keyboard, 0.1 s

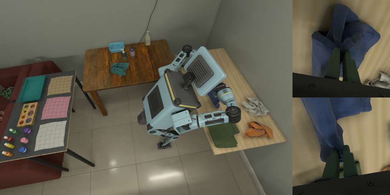R 671 1268 815, 36 93 8, 92 -37 14, 8. L 637 1268 1029, 36 93 7, 92 -37 15, 7. Base. Camera 2207, -3 83 55, 100 4 0

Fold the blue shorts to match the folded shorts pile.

R> a7 f7 s2 x3 L> a7 f7 s1 x2
